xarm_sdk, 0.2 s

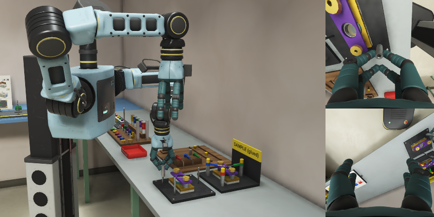R 389 -272 381, 0 0 -100, 0 100 0, 112, tips 19 -66 131, 19 66 131, -19 66 131, -19 -66 131. L 307 86 83, -1 10 -99, -96 -29 -2, 9, tips 19 11 131, 19 -14 131, -19 -7 129, -19 5 128. Base. Camera 509 -1156 566, -16 97 -20, 99 16 1
right.set_servo_cartesian([389.2, -271.7, 380.9, 179.9, -0.1, -180.0])
right.set_gripper_position(850)
right.move_thumb(18.6, -65.9, 131.2)
right.move_index(18.6, 65.7, 131.2)
right.move_middle(-18.6, 65.7, 131.2)
right.move_ring(-18.6, -65.7, 131.2)
left.set_servo_cartesian([306.7, 86.4, 82.5, -178.8, 5.7, -73.0])
left.set_gripper_position(70)
left.move_thumb(18.6, 11.4, 130.9)
left.move_index(18.6, -14.1, 131.0)
left.move_middle(-18.6, -6.7, 128.6)
left.move_ring(-18.6, 4.9, 128.2)
base.move(0.0, 0.0, 0.0)

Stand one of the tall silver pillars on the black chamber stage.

right.set_servo_cartesian([389.3, -271.5, 380.9, 180.0, -0.1, -180.0])
left.set_servo_cartesian([306.8, 86.2, 59.2, -178.7, 5.6, -73.0])
left.set_gripper_position(0)
left.move_thumb(18.6, -0.1, 126.0)
left.move_index(18.6, 3.0, 123.3)
left.move_middle(-18.6, 1.8, 124.5)
left.move_ring(-18.6, -3.6, 123.7)
base.move(-0.3, 0.1, 0.0)
